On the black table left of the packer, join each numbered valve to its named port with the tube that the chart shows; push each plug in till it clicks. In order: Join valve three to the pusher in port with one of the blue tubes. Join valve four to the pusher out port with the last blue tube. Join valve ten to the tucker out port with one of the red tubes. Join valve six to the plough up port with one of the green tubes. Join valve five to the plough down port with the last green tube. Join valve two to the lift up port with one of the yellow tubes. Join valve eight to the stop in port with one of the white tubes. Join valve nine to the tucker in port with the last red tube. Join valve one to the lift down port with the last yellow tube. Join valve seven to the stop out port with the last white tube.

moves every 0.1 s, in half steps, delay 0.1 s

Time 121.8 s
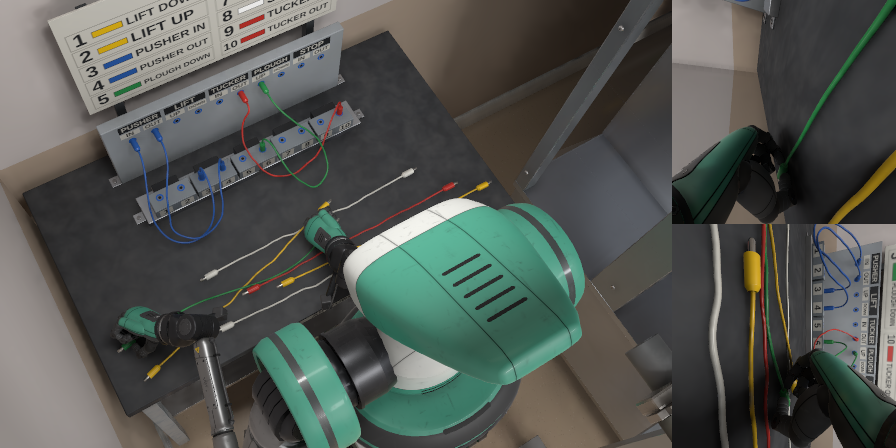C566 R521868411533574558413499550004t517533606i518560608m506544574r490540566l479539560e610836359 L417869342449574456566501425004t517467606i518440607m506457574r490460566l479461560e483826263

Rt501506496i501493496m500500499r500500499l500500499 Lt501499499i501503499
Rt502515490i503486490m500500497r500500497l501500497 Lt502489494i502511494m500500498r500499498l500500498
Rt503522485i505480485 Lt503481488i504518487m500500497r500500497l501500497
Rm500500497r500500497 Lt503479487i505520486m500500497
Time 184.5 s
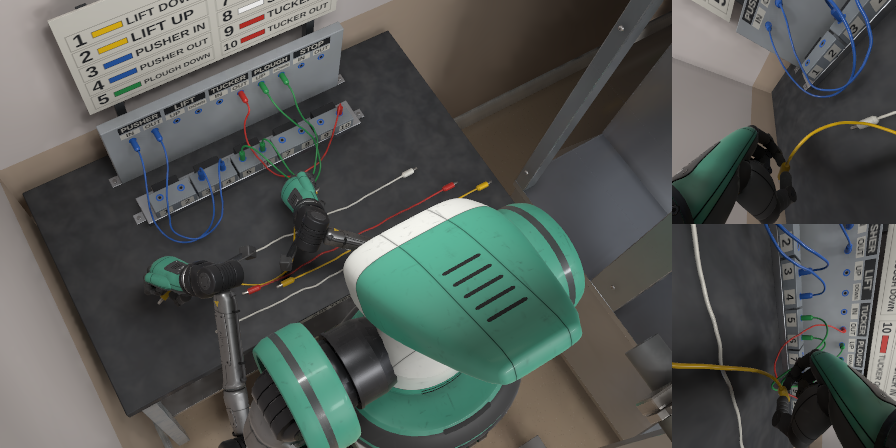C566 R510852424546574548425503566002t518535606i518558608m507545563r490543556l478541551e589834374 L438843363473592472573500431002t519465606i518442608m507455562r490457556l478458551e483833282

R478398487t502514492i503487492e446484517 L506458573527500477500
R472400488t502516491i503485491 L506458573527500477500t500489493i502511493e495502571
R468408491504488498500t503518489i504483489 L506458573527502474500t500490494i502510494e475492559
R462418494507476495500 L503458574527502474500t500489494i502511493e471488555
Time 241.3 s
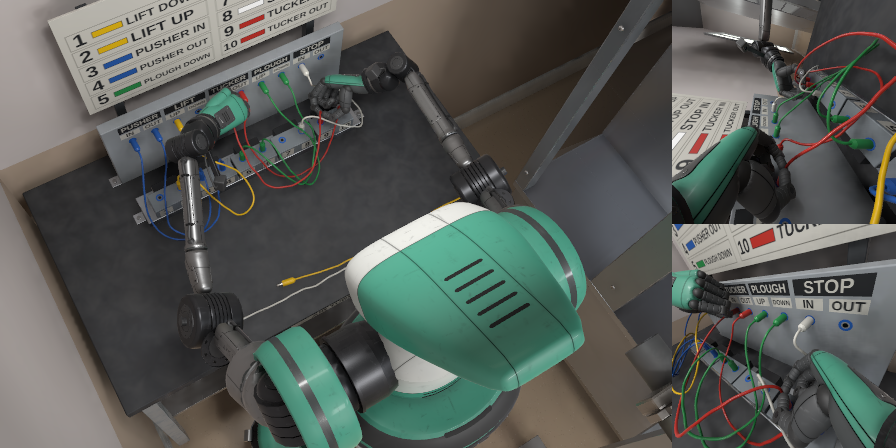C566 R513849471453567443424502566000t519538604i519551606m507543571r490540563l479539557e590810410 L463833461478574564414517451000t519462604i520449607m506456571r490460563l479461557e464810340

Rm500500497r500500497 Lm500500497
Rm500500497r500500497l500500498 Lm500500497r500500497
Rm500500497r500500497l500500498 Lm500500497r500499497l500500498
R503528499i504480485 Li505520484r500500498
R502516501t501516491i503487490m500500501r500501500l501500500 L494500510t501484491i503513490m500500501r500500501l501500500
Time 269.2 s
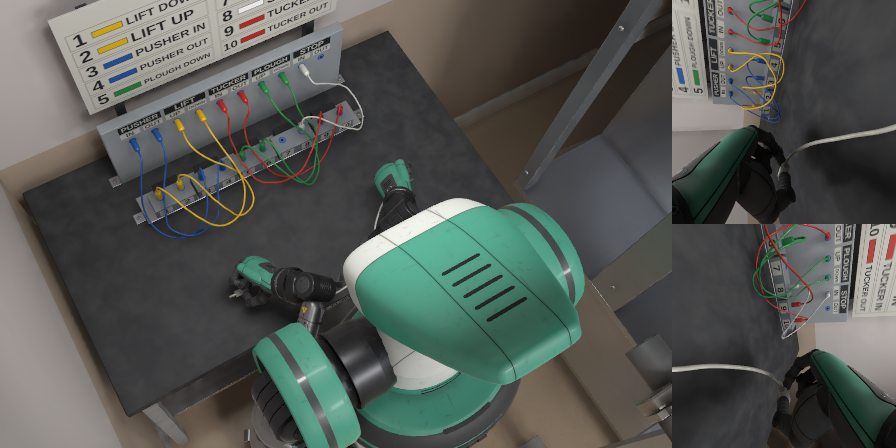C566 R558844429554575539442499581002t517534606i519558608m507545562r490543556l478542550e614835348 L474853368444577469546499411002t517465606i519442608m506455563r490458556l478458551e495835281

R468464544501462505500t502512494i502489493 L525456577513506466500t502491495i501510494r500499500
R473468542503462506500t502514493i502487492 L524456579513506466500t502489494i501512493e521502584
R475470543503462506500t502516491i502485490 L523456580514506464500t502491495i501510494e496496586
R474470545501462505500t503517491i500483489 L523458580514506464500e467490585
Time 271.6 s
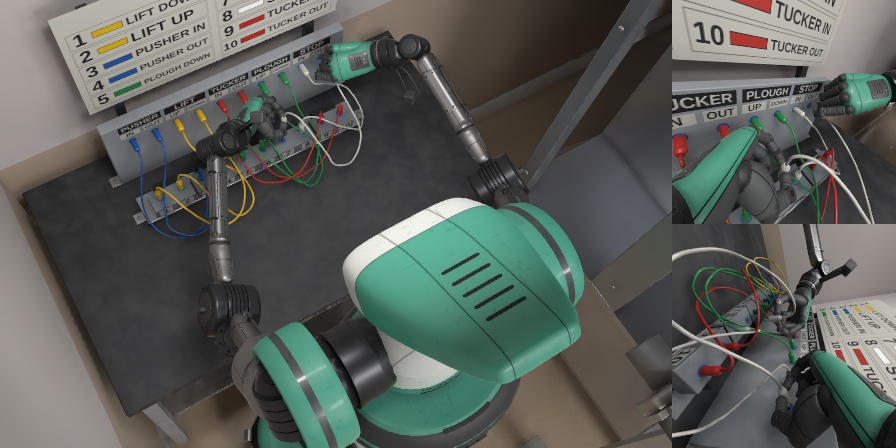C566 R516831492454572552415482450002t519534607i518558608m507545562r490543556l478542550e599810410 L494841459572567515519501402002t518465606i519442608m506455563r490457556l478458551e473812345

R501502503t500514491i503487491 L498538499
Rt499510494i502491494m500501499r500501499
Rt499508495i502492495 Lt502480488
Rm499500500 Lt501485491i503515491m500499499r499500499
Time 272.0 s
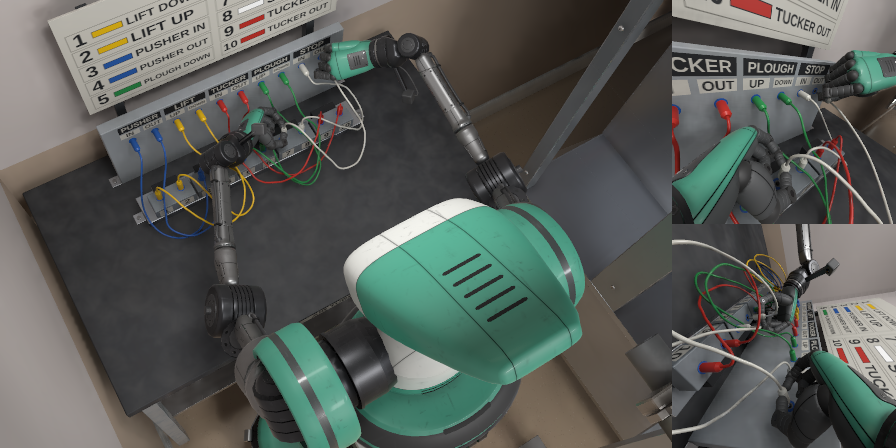C566 R516831492454572552415482450002t519534607i518558607m507545562r490543555l478542550e599810410 L494850459573567514519500402002t518465606i519442608m506455563r490457556l478458551e475813345

Rm500500501 Lt501489494i502511494l500499499
Lt500490495i502510495
hold
Ll500501500
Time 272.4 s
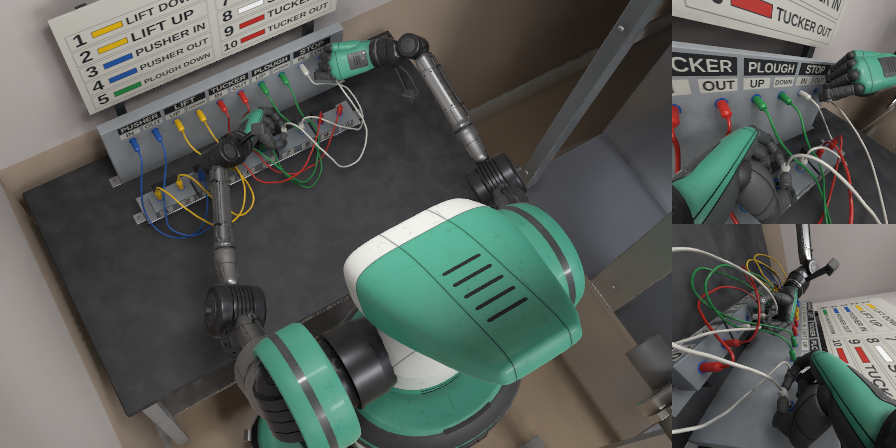C566 R516831492454572552415482450002t517534606i519558608m507546562r490544555l478542550e599810410 L494850459573567514520500402002t518466607i519442608m506454562r489457555l478458550e475813345

hold
Rr500499501
hold
hold
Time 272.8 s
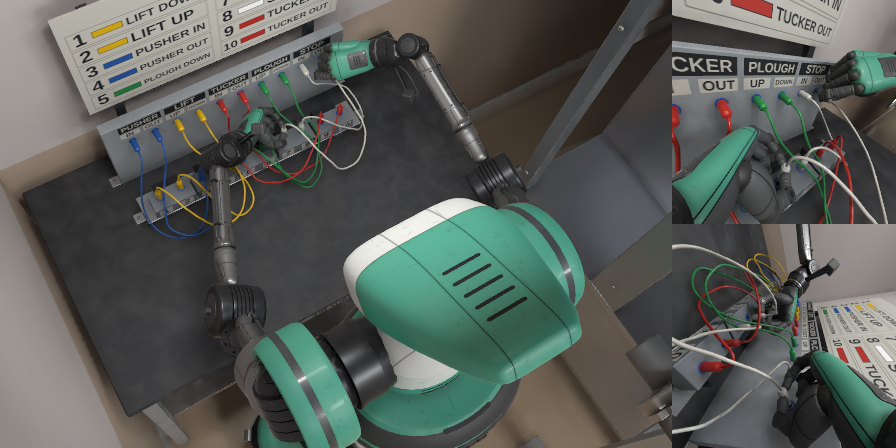C566 R516831492454572552415482450002t517534606i519558608m507546562r490543556l478542550e599810410 L494850459573567514520500402002t517465606i519442608m506454562r489457555l477458550e475813345

R497500501 L498500499
R495498504 L497502498
R495498504 L497504498500502500500
R495498504 L498506499
R496498507 L500506500
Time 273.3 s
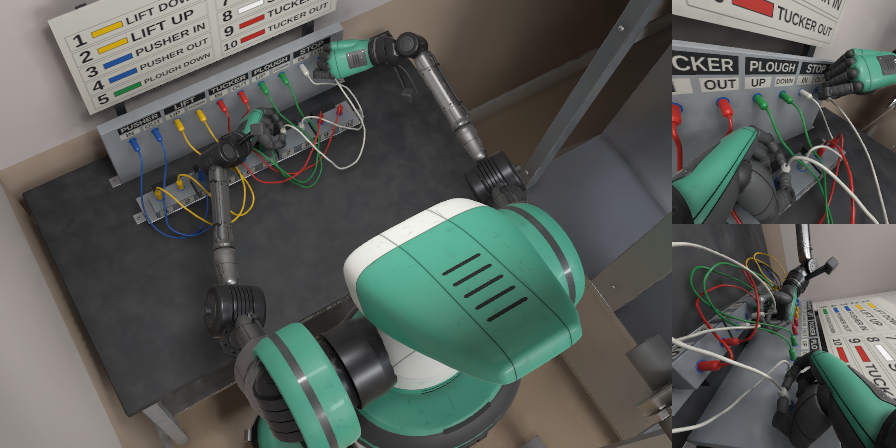C566 R516831493454572552415482450002t517534606i519558608m507546562r490543556l478542550e597809411 L494851458573567514519500402002t517465606i519442608m506454562r489457555l477458550e475813345

R496498507 L500506500
R497498505 L500506500
R497496505t501509496i501491495 L498506499
R497496505t501511495i501489494 L498508499m500501501
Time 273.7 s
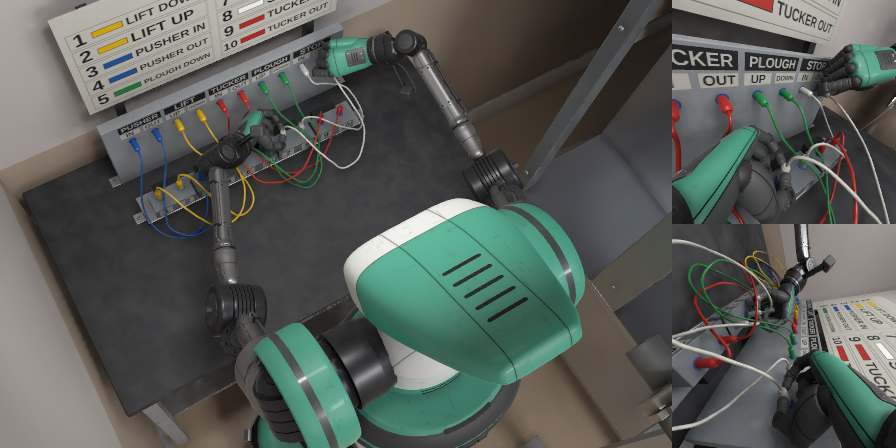C566 R515831494454572552415482450003t517534606i519558607m507546562r490543556l478542550e596808411 L494852458573567514519500402002t518465606i519442608m506454562r489457555l477458550e475813345

Rt502514493i502487492 L498512499t502487493i502512493l501500501
Rt502516491i503486491 Lt502485492i502514492
Rt502518490i504484490 Lt501483491i501516490
Rt502519488i504483488 L497508501t501481489i500517489
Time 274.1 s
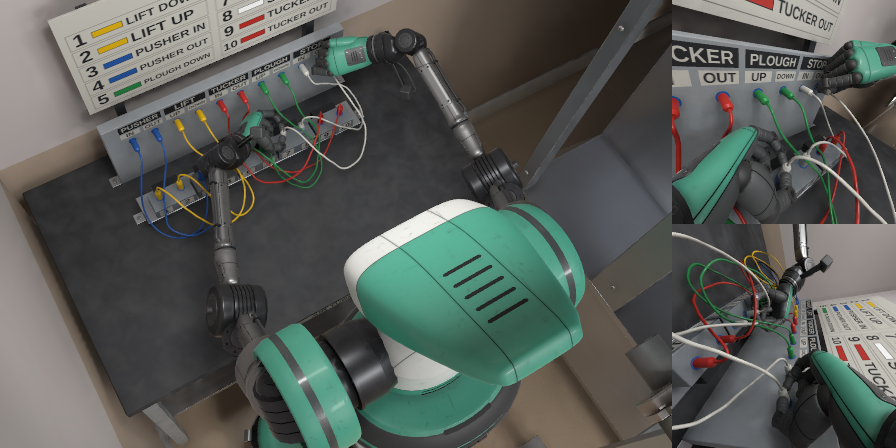C566 R515830494454572552415482450003t518534606i518558607m507546562r490543556l478542550e596808412 L494852458573567514519500402002t518466606i522443608m506455563r490457555l478458551e475813345

Lt502479487i502519486
L498508499
hold
hold
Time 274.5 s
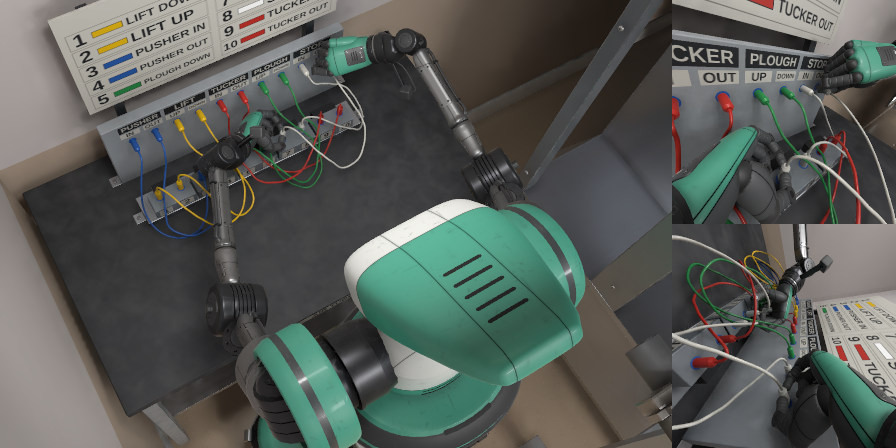C566 R515830494454572552415482450003t518534606i518558607m507546562r490543556l478542550e596808412 L494853458573567514519500402002t518466607i519443608m506455563r489457555l478458551e475813345

R498500503507502504500 L498506499497500505500
R498500503512504507500 L498506499497498512500
R499498506514504508500 L497508498496498514500
R498496508514502508500 L497508498496500514500
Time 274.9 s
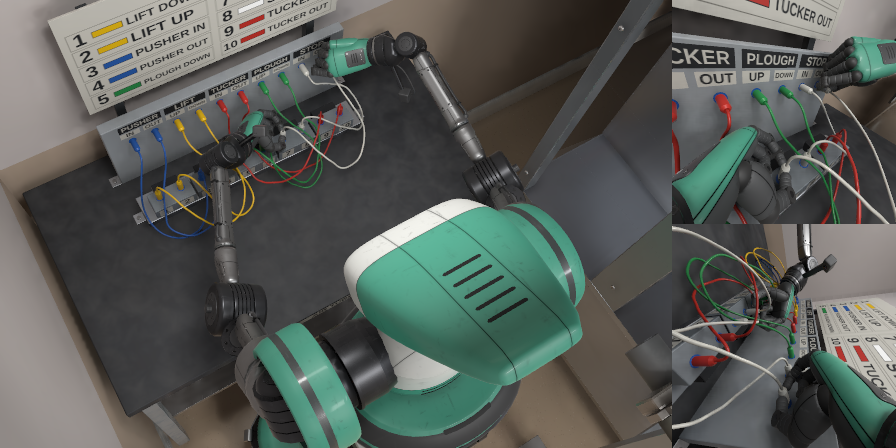C566 R515830494453568556415482451003t519534606i518558607m507546562r490543556l478542550e597810410 L493853458569571513519500402002t518466607i519443608m506455563r489457556l478458551e475813345

R497498505509502505500 L496508500497500510500
hold
L497508498499500502500
hold
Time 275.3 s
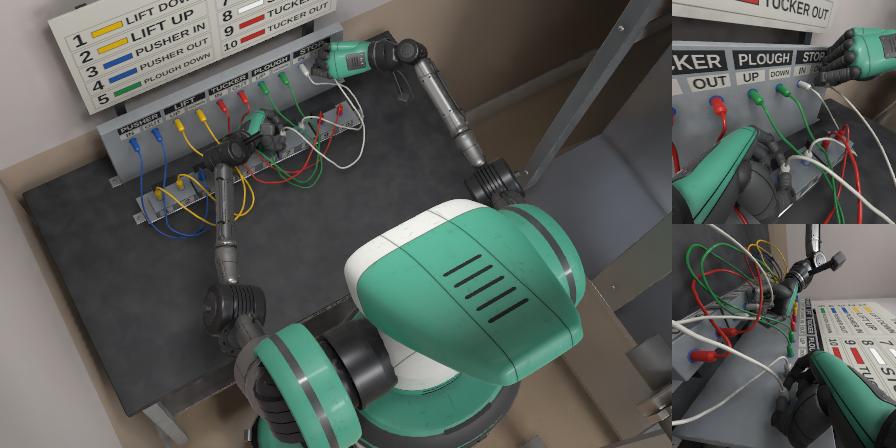C566 R515830495452563561415482451002t519534606i518558607m507546562r490543556l478542550e598812408 L493853458565575512519499402002t518466607i519443608m506455563r489457556l478458551e474813345

hold
hold
R499498506 L496510500
Rt500515492i503486492 L496512500i503519487
R498498508t500505498i501495498 L495512497t501484491i502514491m500500502r500501502l500501501
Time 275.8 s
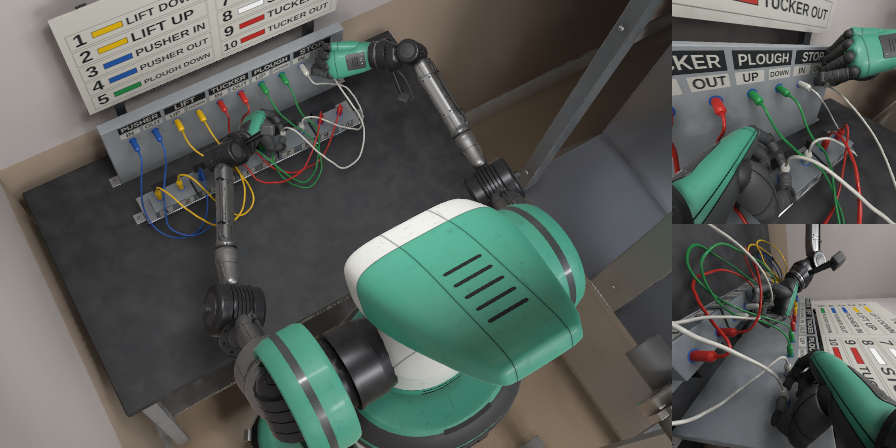C566 R515830495452563561415482451002t519534606i518558607m507546562r490543556l478542550e598812408 L493853458564575512519500402002t518466607i519443608m506455563r489457556l478458551e474813345

R498498508498500499500t500499500i500501500 L495512497498500499500t500494496i500504496m500501507r501502506l500501503
R500500504490498494500t500498500 L496506500501500487500t499502500i499496499m500501507r500501506l501503506
R501502498481496489500t500498500i500502500 L497500501504500477500t499503500i499495499m500500506r500502508l501502507
R502502497484498491500t500498500i500502500 L500496500503500483500i499495500m500499504r500501506l501501506
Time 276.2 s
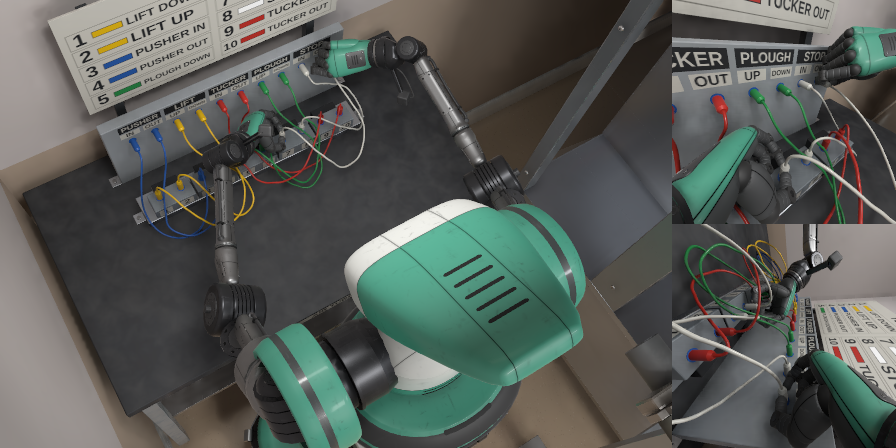C566 R515830495452566558415482451004t519533606i518558607m507546562r490543556l478542550e597810410 L493854458567573513519499402002t518465606i519441607m506456569r490459560l478460554e475813345

R503502495t500498500 L503494499t499502500m500500502r500501503l501499505
R507500488498500499500t500499500i500502500m500500501 L503486499i500500501m500500502r500500501
R510500483t499500500i499502500m500499505r500498503l500499501 L503478499t500501500m500500502
R511500481m500498507r500498507l501498505 L503476499i500501500m500500502l500500499
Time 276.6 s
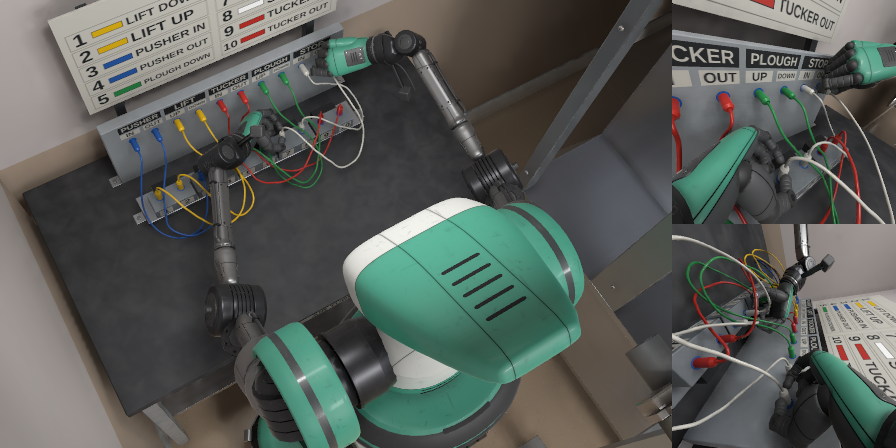C566 R516831493454572553415482451008t519531606i518561607m507546563r490543556l478542550e598810410 L493851458572568514519499402007t517469606i518437608m506456573r490460566l479461561e475813345

R509500484m500498507r500499505l501497505 L500482500t501500500
R505500491t499501500m499499506r500500503l501499506 L500488500t500499500
Rm499500505r500500502 Lt500499500
Rm500500502l500500503
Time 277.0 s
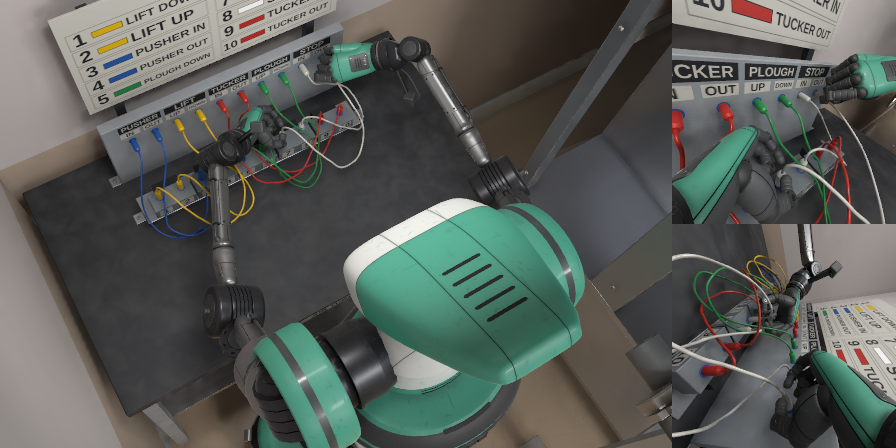C566 R517831491454572553415482451007t518531606i518562607m507543571r490541562l479539556e600811409 L494848458572568514519499402007t518469606i518438608m506456574r490460566l479461560e474813344

Rm500500502r500500502
Rr500500502
Rr500500502l500500501 L499500502501500498500
R502498501t500502500i500498500r500499502 L498500503t500498500i500503500
Rt500505500i501496501 L498500503t500496500i500505500
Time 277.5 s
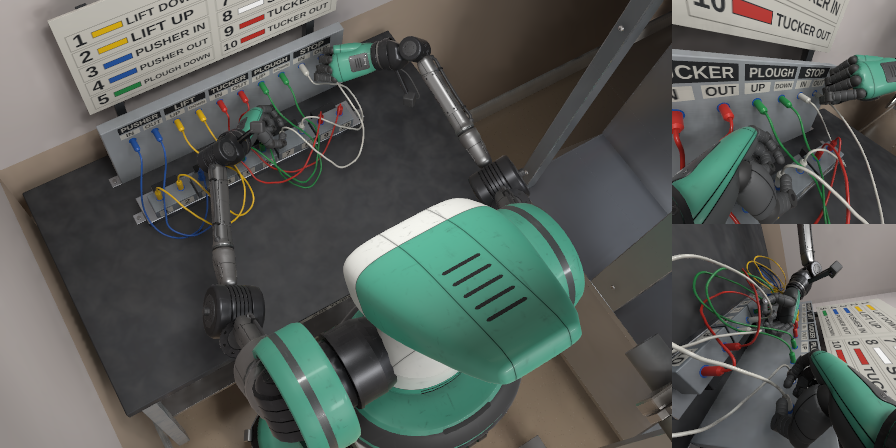C566 R517831491454572553415482451006t518532606i518562607m506543574r490541565l478539559e600811409 L494848458573567514519499402007t517468606i518438608m506456574r490460566l479461560e474813344

R500498500i501496501 Lt500496500i501505500
R497500501i501495500 L499500502t500497500i501505500
Ri500494500 Lt500498500i501505500
R498500503i500495500 L500504500t500498500i500505500
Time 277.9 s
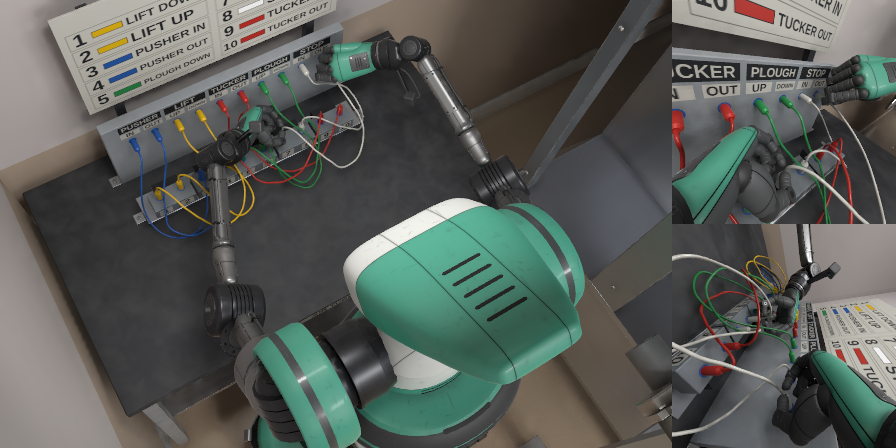C566 R517831491454572553415482451000t518536607i519558608m506543574r490540566l478539559e600811409 L493848459573567514519500402000t517465607i519443608m506456574r490460566l479461560e475813345

R496498507t500501500i501495500 L500508500t500498500i500505500
R494498510t500502500i501495499 L500510500t500497500i501505499
R492498514500500500500t499503500i500495499 L500514500i501505499
R490500517t499504500i500495499 L499522502t500496500
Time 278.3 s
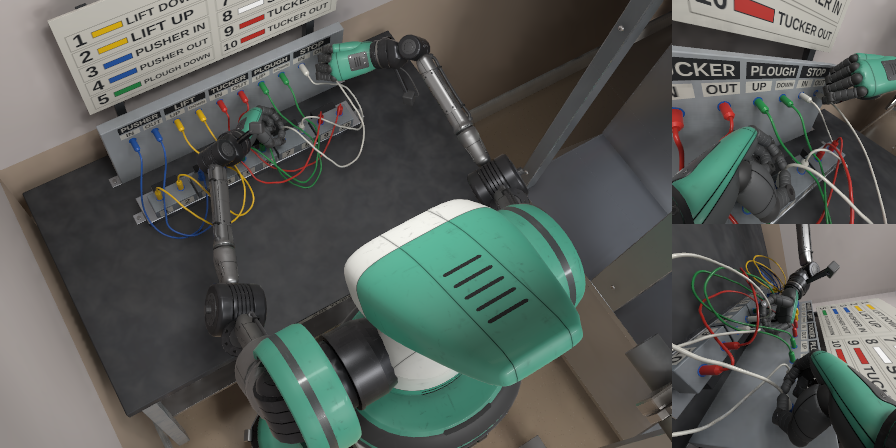C566 R517831491454572553415482451000t519537606i520553608m506543574r490540566l478539559e599810410 L494849459573567514519500402000t518463607i519448608m506456574r490460566l479461560e475813345

R490500522t499504498i500495497m500500499 L499528502t500496498i501505497l500500499
R489502523t501513492i503487491m500500497r500500498l501500498 L497534501t501487492i503513491m500500497r500500498l500500497
R490502522t502521485i505480484r500500497 L497538501t502479485i504519484r500500497l501500497
R490502522t502523484i505479483m500500497l501501497 L497534501t502477484i505521483m500500497r500500497
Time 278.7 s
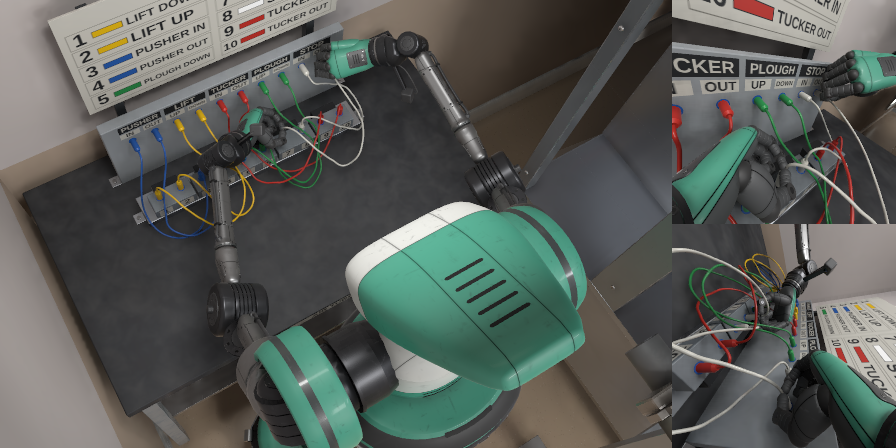C566 R516830492454572552415482451000t519537605i519552607m506543573r490540566l478539559e597809411 L494850459573567515519501402000t519462605i520449607m506456574r490460566l478461559e476812346

Rt502523485i505479484m500500497r500500497 Lt502477485i505520484m500500497r500500497l501499497
Rt502522486m500500497r500500497l501500498 Lm500500497r500500497
Rm500500497r500500497l500500498 Lm500500497l500500498
Rm500500497r500500497l500500498 Lm500500497r500500497l500500498
R492500518i505480485 L497524501t502478486i505519485
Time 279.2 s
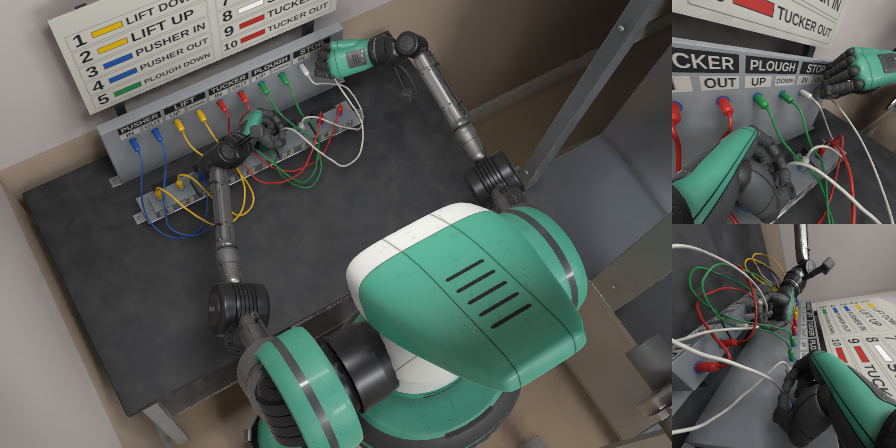C566 R516830493454572552415482451000t519538605i519551606m506543568r490540561l479540555e596808411 L494851459573567515519501402000t519461605i520450606m506456568r490460561l479460555e476812346

R497500510t501514492i503488491m500500501r500500501l500500501 L499512502t501486491i503511491m500500501r500499500l501500500
R502500501t499501501i500502499m500500505l501499502 L501500503t499499499i500497499m500499503r500500502l501501503
R503498499t499492502i499512501m500500504r499501505l501498503 L499496502t498508501i498487501m500499504r500499505l500501506
R505494496t498490503i498513501r500500505l500498503 L496492500t498510502i498486501m500499504l500501505
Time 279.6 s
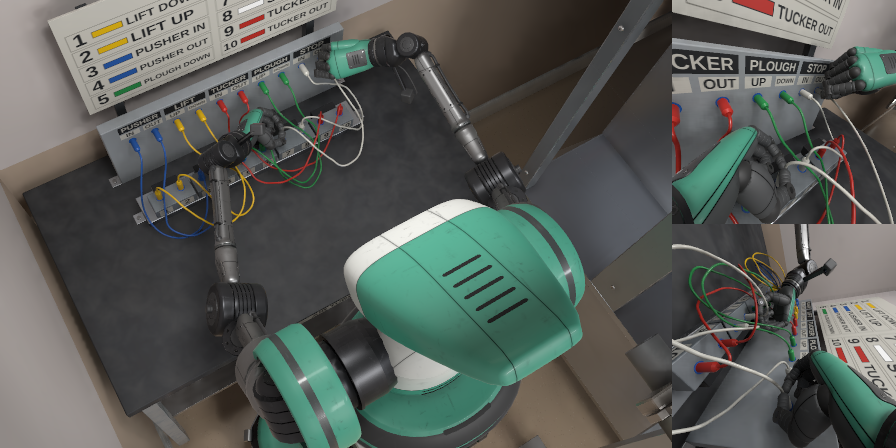C566 R516831492454572553415482451000t519538605i519554607m506543570r491540561l479539556e598810410 L494851459573567514519500402000t519462605i519447606m507456569r490460561l479461555e475813345

R510486487t498489503i498511501m500500502r500501503l500500502 L495476497t498510502i498488502m500500502r500500504l500500503
R516484477t499495500i499504500m500500504r500500502l500500501 L494454494503500502500t499504501i499496501m500500502
R525478466t500500499i500499500l500501501 L497430489510500506500t501500500e472506477
R534474457i500499500 L501412482516502509500i500502500e464506467
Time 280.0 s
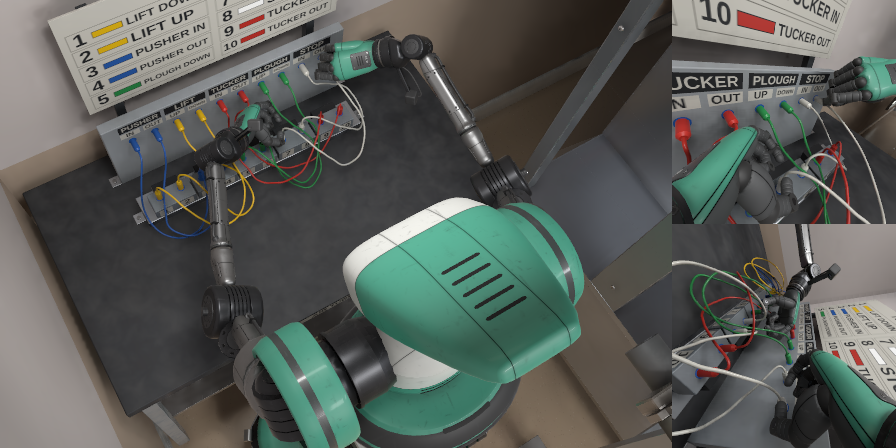C566 R518828489454572553415482451011t517528607i517566608m506543573r490540565l479538558e601811409 L492844459572568516520502402012t517472607i517434608m507455572r490460565l479461560e474813344

R541470450i500499500l500501501 L508402470514502508500t500499500m500501501e453504461
R545468443 L517406455510500506500e453504457
R546470441 L528424435500500500500m500501501
R544472445 L533438427492502493500
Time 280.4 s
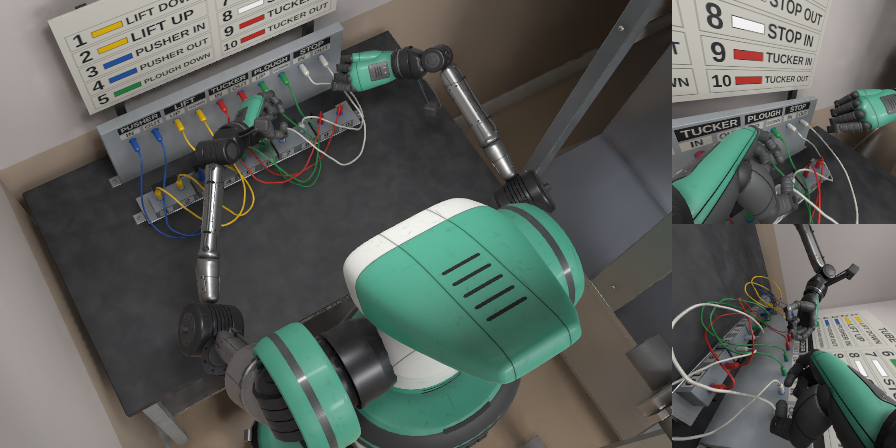C566 R527821478454572553415482451009t517529606i518565608m506543574r490540566l479539559e613815403 L495825451568570522520511403010t517471607i518436608m507456573r490460566l479461560e465814336

R541478450 L535460423487502490500
R534482457 L535478428486502492500
R527486465 L529490438490502494500
R520488474 L520496454
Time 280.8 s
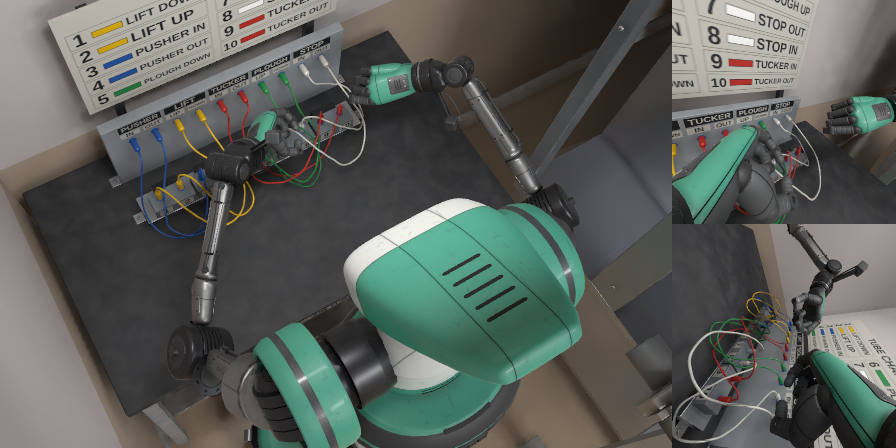C566 R536817466454572553415482451009t517529606i518565608m506543574r490540566l479539559e626816395 L503816434572567516520502402009t517470607i518436608m507456574r490460566l479461560e460818324

R511494485 L511500474
hold
hold
hold
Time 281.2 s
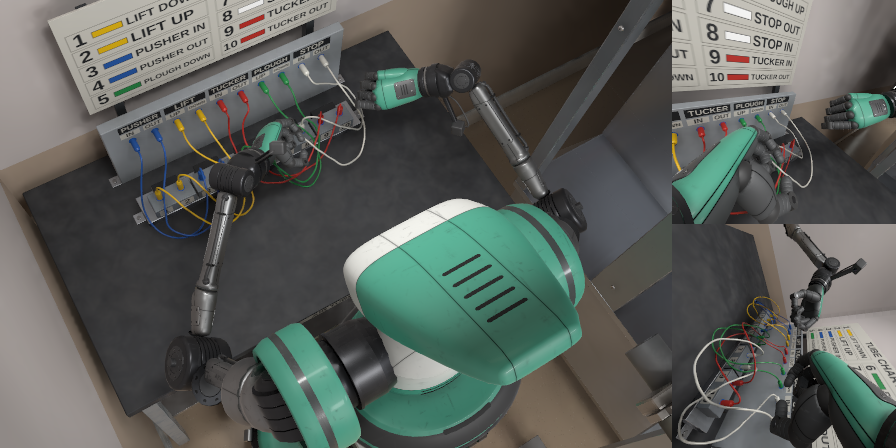C566 R538816464454572553415482451009t517529606i518565608m506543574r490540566l479539559e628816394 L505816430573567515519501402010t517470607i518436608m507456574r490460566l479461560e460819322

hold
hold
hold
hold
